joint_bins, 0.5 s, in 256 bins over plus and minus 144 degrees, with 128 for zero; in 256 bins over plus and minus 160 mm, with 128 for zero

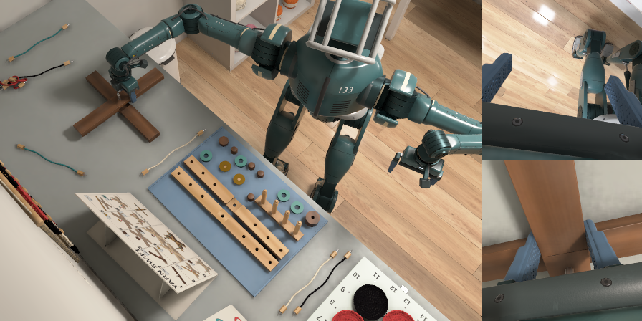R joints 126 104 -123 78 -98 90 -3, 276 -675 845, 0 0 -100, 35 94 0, 50. L joints 125 91 -90 135 -63 114 -130, 248 342 1030, -1 0 -100, 0 -100 0, 110. Torso joints 323. Base. Camera 1051 101 2370, -42 -17 -89, -42 91 3

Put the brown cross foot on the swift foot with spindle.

124 126 125 126 132 121 128 90 128 127 128 128 128 128 129 255 127 128 128 128
